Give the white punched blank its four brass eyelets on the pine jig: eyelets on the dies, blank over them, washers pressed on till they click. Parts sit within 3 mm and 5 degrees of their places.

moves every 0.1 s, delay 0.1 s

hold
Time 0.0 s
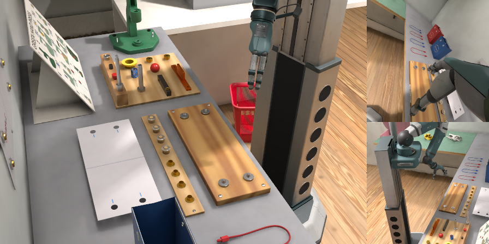C536 R555650512500600500466500406096t515488623i524605624m506606625e547520500

hold
Ri501500500
Ri502500500m501500500
Rm502500500
Rm502500500
hold
Ri501500500
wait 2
B500500499
B499500495
B499500489
B498500482
B497500477
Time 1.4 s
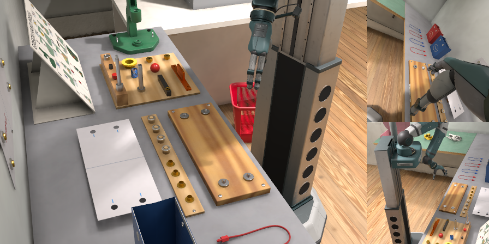C536 R554650512500600500465500406096t515488623i524605624m506606625e546520501

B497500472
B497500467
R499500500 B496500462
B495500457
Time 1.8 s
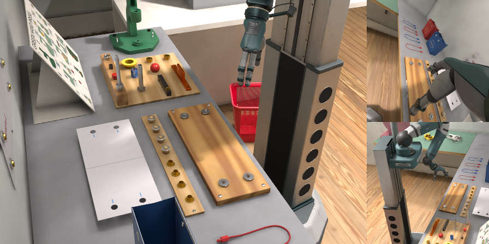C536 R548650517500600500456500410096t515488623i524605624m506606625e538520507

B494500452
B494500448
B493500444
B493500439
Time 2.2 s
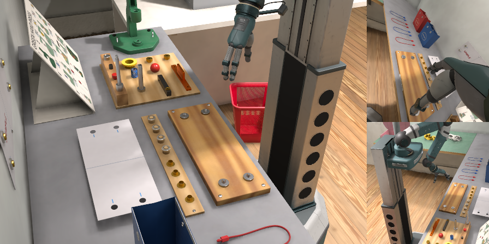C536 R542650523500600500445500417096t515488623i524605624m506606625e531520514

R500500501 B493500435
B492501432
B491501429
B491501426
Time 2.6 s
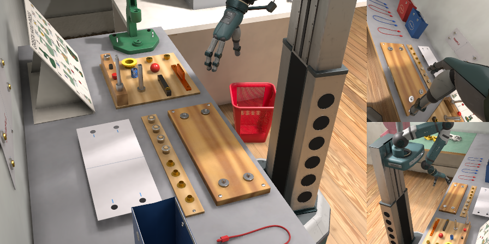C536 R533650535500600500429500429096t515488623i524605624m506606625e521520528

B492501424
B491501421
B491501419
B490501418
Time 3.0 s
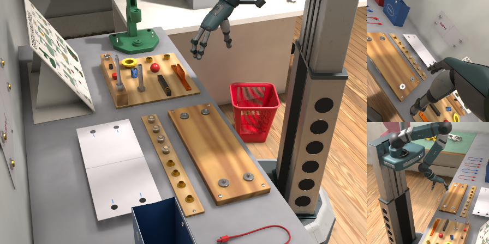C536 R526650551500600500415500447096t515488623i524605624m506606625e512520547

B490501417
B490501415
B491501414
B491501414
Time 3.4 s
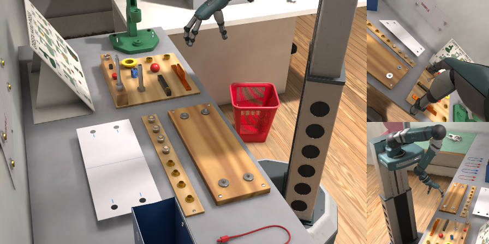C536 R523650569500600500404500471096t515488623i524605624m506606625e508520569

B490501415
B490501416
B490501417
B491501418
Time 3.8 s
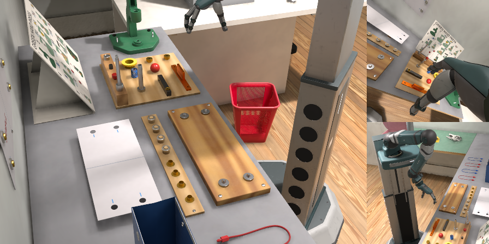C536 R524650589500600500400500496096t515488623i524605624m506606625e510520592

B491501419
B491501421
B491501423
B492501426
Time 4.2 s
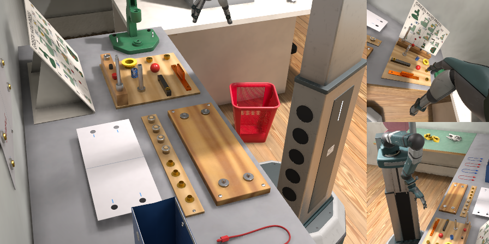C536 R530650606500600500402500521096t515488623i524605624m506606625e517520613

B492501429
B492501432
B493501436
B493501440
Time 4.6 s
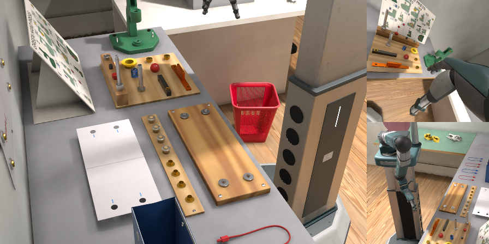C536 R539650620500600500409500542096t515488623i524605624m506606625e528520629

B494501444
B494501447
B495501452
B495501457
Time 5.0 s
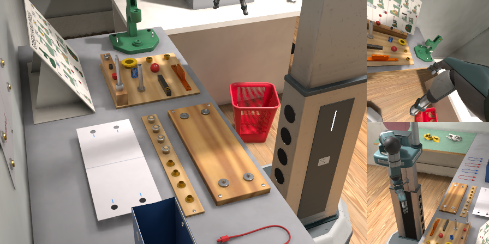C536 R548650629500600500418500557096t515488623i524605624m506606625e539520640

B496501462
B496501467
B497501472
R500500500 B498501478
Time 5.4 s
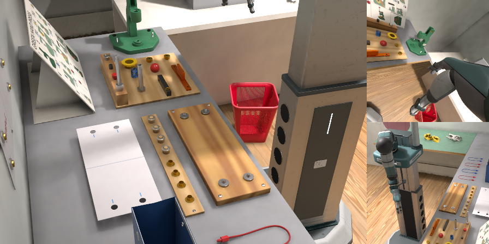C536 R555650634500600500425500567096t515488623i524605624m506606625e547520646

B498501483
R499500500 B499501488
B500501493
B498501500
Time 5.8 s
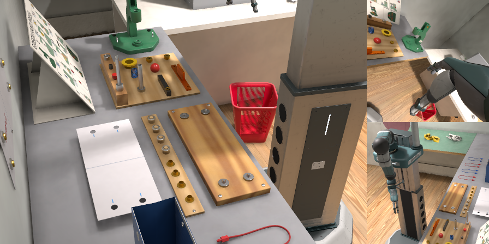C536 R558650636500600500429500570096t515488623i524605624m506606625e551520649

B493501510
B486500524
B479500538
R500499497 B471499550
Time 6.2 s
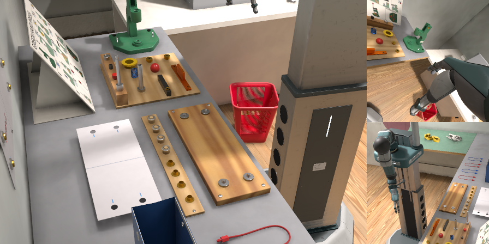C536 R558650633500600499428500569096t515488623i524605624m506606625e550520645

B465498561
B460498570
B456497575
B453496581
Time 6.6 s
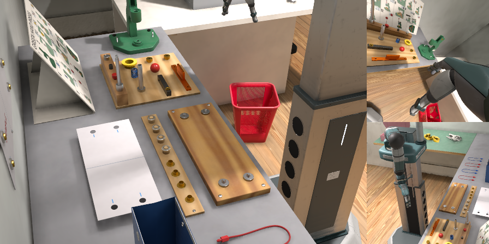C536 R553650609500600499418500557096t515488623i524605624m506606625e544520620

B450495584
B449495583
B449495581
B451495578
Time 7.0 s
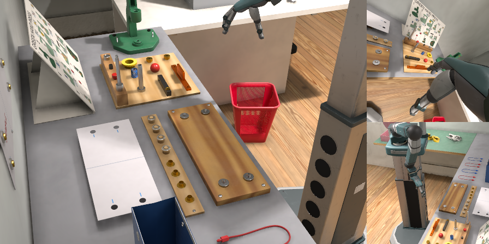C536 R553650574500600500407500536096t515488623i524605624m506606625e542520582

B454495573
B457496566
B462496556
B468497548
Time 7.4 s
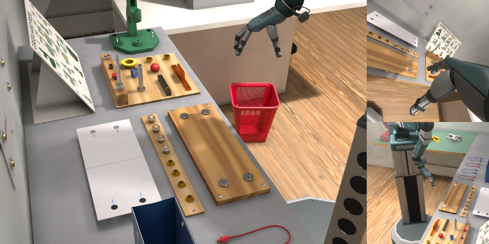C536 R561650541500600500401500515096t515488623i524605624m506606625e548520547

B474497537
B481498526
B488498514
R499500502
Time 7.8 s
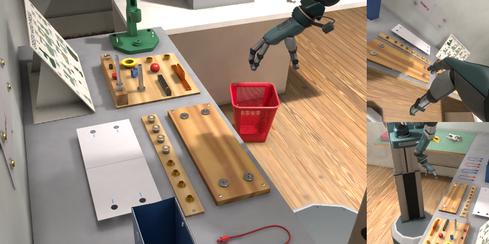C536 R569650523500600500400500502096t515488623i524605624m506606625e555520527

hold
hold
hold
hold
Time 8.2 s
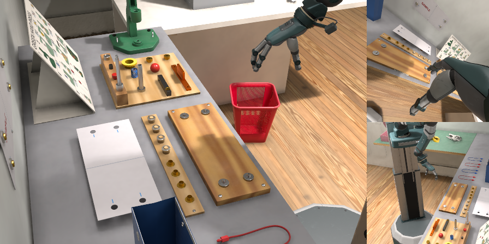C536 R569650523500600500400500502096t515488623i524605624m506606625e556520526

hold
hold
hold
hold
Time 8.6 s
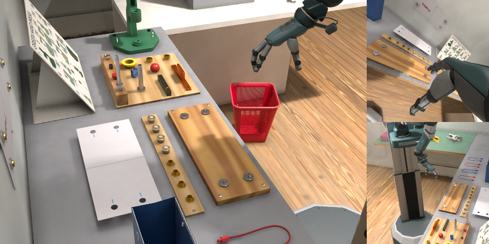C536 R569650522500600500400500501096t515488623i524605624m506606625e556520526

B500500500
R500502500
R500508500e500508500
R500516500e500516500
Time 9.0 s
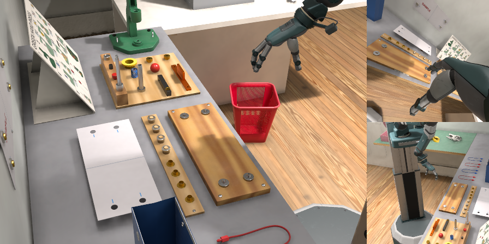C536 R569650522500600500400500501096t515488623i524605624m506606625e556520526

R500522500e499523500
R500523500e499523500
R500522500e500522500
R500522500e500523500
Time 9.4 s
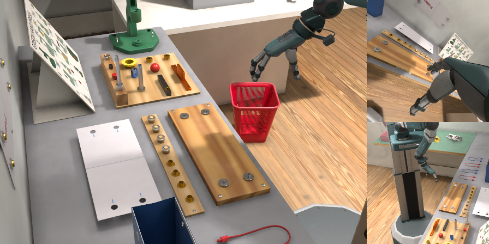C536 R569659522500600500400500501096t515488623i524605624m506606625e555529526

R500520500e500521500
R500518501e500518501
R500517501e500517501
R501516500e500516500
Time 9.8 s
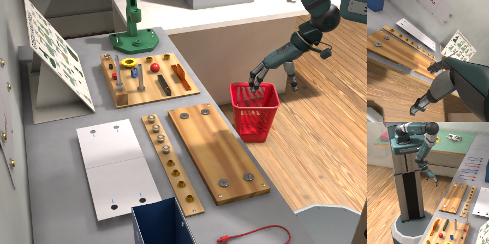C536 R569668522500600500400500501096t515488623i524605624m506606625e555538526

R500516500e501516500
R500512500e502511500
R500505500
hold
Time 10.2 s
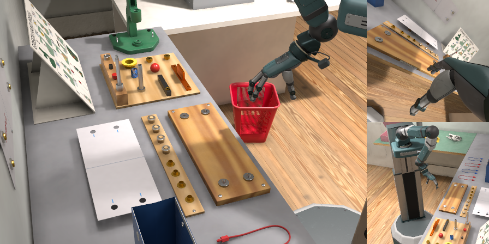C536 R569675522500600500400500501096t515488623i524605624m506606625e556545526

hold
hold
R499501499t500501500i500499500m500499500
R495500494500498500500t500511501i500485501m500488500
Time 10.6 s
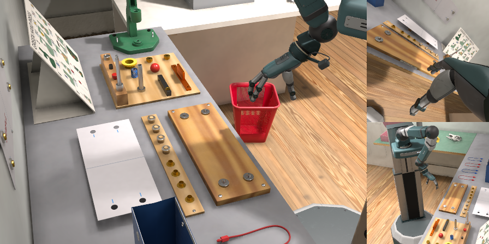C536 R569675522500600500400500501096t515488623i524605624m506606625e556545526

R490500488500495500500t500513501i500485501
R484501481500492500500t500514501i500487500m500488500
R478501474500491500500t500513500i500489500m500488500
R472501467500489500500t500513500i500488500m500488500
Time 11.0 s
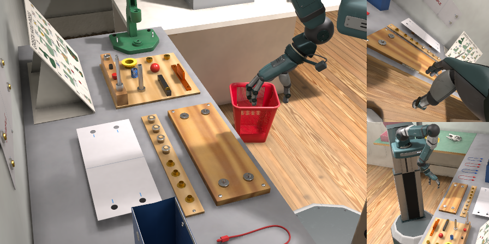C536 R565675517500600500400500494077t515501624i524590625m506594625e556542521

R470500463500489500500t500512500i500488500m500488500
R468500461500490500500t500511500i500488500m500488500
R468501461500490500500t500510500i500488500m500488500
R468501461500491501500t500509500i500495500m500488500
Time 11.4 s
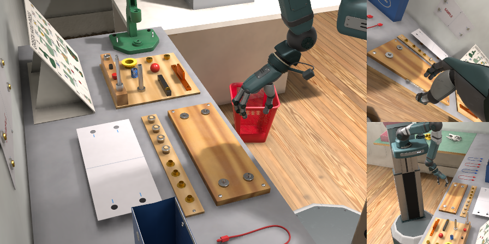C536 R552676502500600500402500479047t515516625i524575625m506579625e560537508

R469501460499492501500t500509500i500494500m500495500
R469501460499493500500t500503500m500495500
R469502460500493500500t500504500m500497500
R469502460500494500500t500503499i500498499m500497499
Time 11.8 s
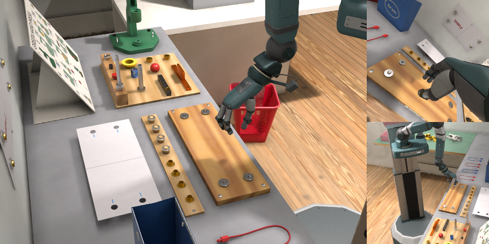C536 R537676486500600500406500467028t515525625i524567626m506569626e563535499

R469502460500495500500t501512497i499494498m500494498
R469502460500495501500t500501500i500501500m500499500
R470503460500495501500i500502501
R471503460500495500500
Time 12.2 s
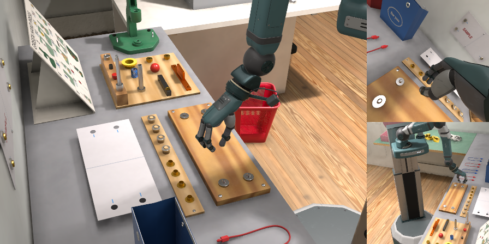C536 R523677468500600500409500458016t516532623i523563624m506564624e565538492

R471504461499496500500
R475509467499497501500
R482514475
R489516485500499501500
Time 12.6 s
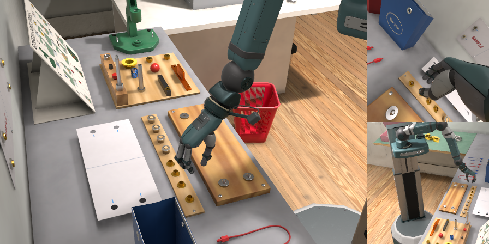C536 R511680452500600500412500453023t515528624i524566626m506565625e565546486

R495515493500499500500
R499510497
R500505499
hold
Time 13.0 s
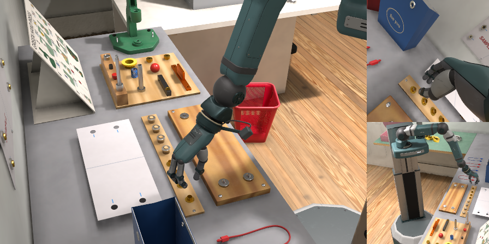C536 R507686448500600500413500451023t515528624i524566626m506565625e564554484

hold
hold
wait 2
R500508501
R500516501
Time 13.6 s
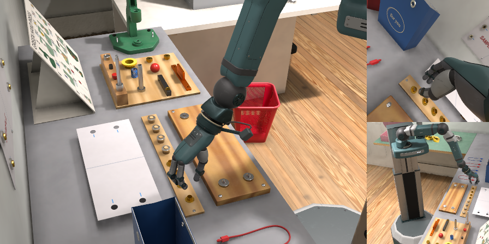C536 R507686448500600500413500451023t515528624i524566626m506565625e564555484

R500522500
R501524500
R501520500
R500513500
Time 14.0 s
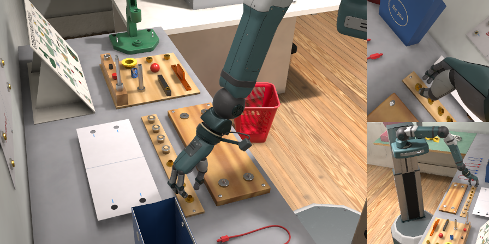C536 R508696448501600500413501451023t515528624i524566626m506565625e563565484

R500509500
R500506500
R501503501
R500501501
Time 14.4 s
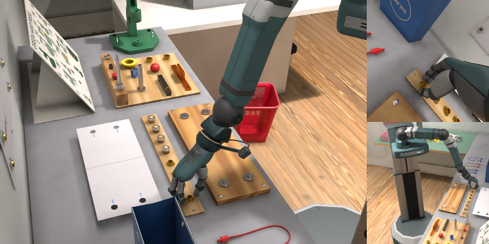C536 R507700448500600500413500451023t515528624i524566626m506565625e563567484

hold
Rt500505500i500495500m500495500
hold
Rt500506500i500494500m500495500
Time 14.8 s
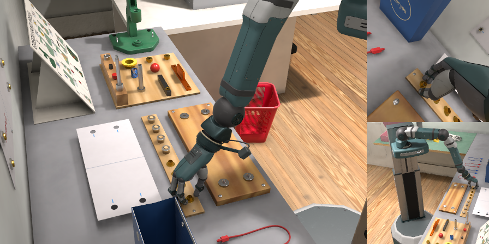C536 R507700448500600500413500451022t515528624i524565626m506564625e563568484

R500501500t500506500i500494500m500495500
Rt500507500i500494500m500495500
Rt500508499i500494500m500495500
Rt500510499i500494500m500495500
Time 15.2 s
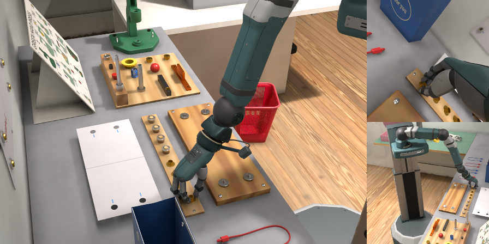C536 R508700448500600500413500451012t515531626i524557626m506558625e563567484

Rt500508498i500498499m500499499
Rt500509497i499498498m500498498
hold
hold
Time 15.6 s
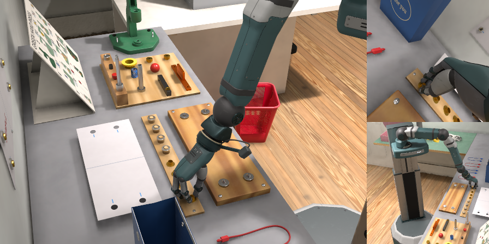C536 R508700448501600500413501451010t515531626i524555626m506557626e563567484

Rt501508498
hold
R500500500
R500494500
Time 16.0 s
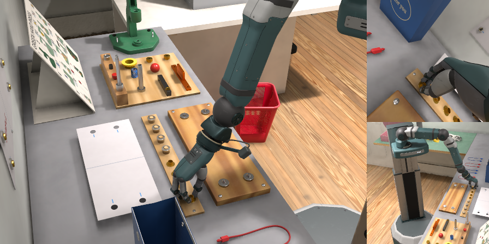C536 R508700448500600500413500451009t515533625i524556625m506557626e563567484

R501485501
R507474503
R515467506
R528473512500499500500
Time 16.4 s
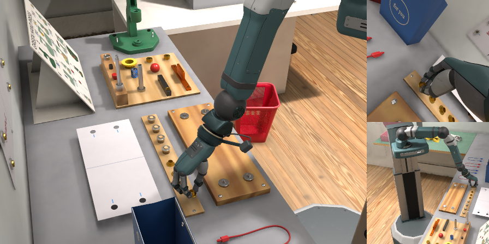C536 R509694449500600500413500451009t515533625i524556625m506558626e564561484

R540485517
R546494520500498500500
R547498520
R547501520500498499500
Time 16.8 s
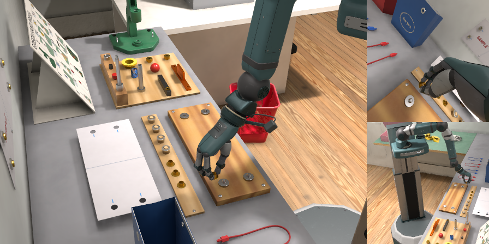C536 R524686455499600500414499450009t515533625i524556625m506558626e566548484

R544502518
R535503515
R524505510500499500500
R513505505
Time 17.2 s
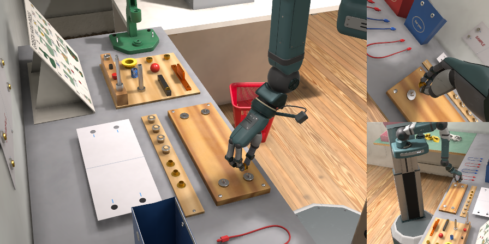C536 R543686463500600499414499448009t515533625i524556625m506558626e567545482

R505503502
R501501500t502506499m500495498
hold
R500500500
